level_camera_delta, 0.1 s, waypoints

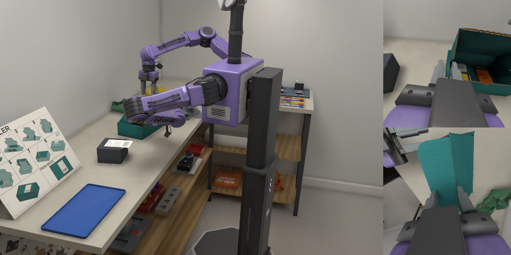R -222 550 1875, -5 100 2, -91 -5 42, 50. L -250 653 1746, -89 21 40, 42 5 91, 21. Base. Camera 768, 0 37 93, 100 -1 0

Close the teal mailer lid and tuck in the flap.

R495500493501500500503 L489497474475499476500 B500500500
